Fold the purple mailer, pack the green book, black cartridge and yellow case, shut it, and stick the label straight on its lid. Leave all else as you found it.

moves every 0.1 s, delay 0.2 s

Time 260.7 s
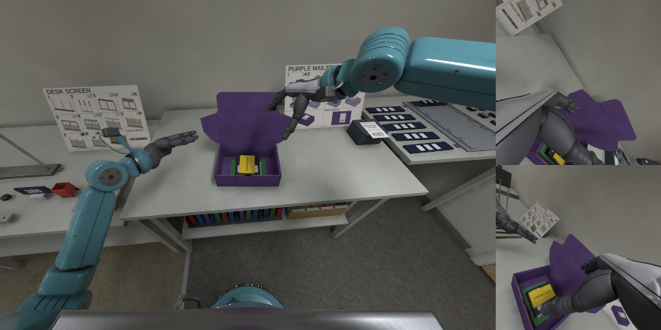C550 R527567344476597500456489589084t570529616i524627613m504629619e611525284 L460581345593492535526448418096t515511623i521398625m504396626e410605244 E500550

hold
Rt487514491i501503496m500508492
Rt491505498i500502497m500505495
Lt505498501i500495498m500499500
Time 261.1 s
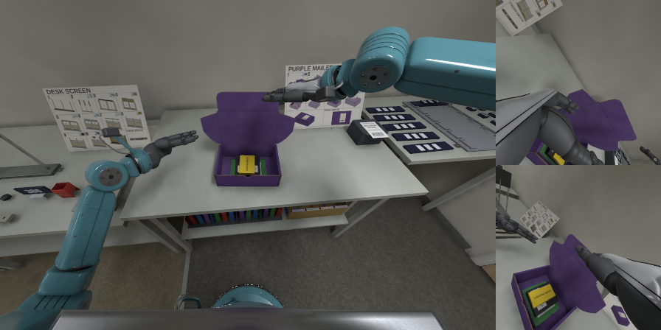C550 R527567344476597500456489589030t560602575i527643598m504650605e611525284 L460581345593492535526448418096t515511623i521398625m504396626e410605244 E500550

Ri500499500 Lt532478502i501488495m500491499
Ri500499501 Lt556448490i504471484m500478495
Lt554420470i505463475m500463485
Lt520410454i505469476m500466483
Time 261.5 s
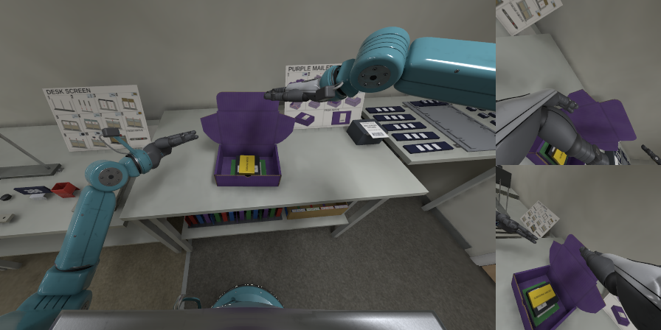C550 R527567344476597500456489589030t556604574i527643597m504653602e611525284 L460581345593492535526448418091t546493625i522388622m504386625e410605244 E500550

Lt487429459i503482482m500478486
Li501494493m500489491
Li501497496m500493493
Lt492495498m500495495
